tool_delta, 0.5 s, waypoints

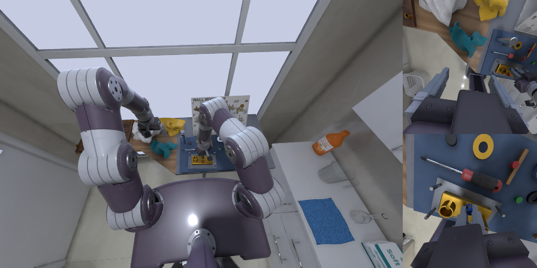R 12 841 372, -1 100 2, 83 0 56, 14. L -255 632 398, 1 100 0, 100 0 9, 94. Base. Camera 920, 0 84 54, 100 0 0

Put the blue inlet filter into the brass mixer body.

R493499503500499500494 L500501500500500500500 B500500500
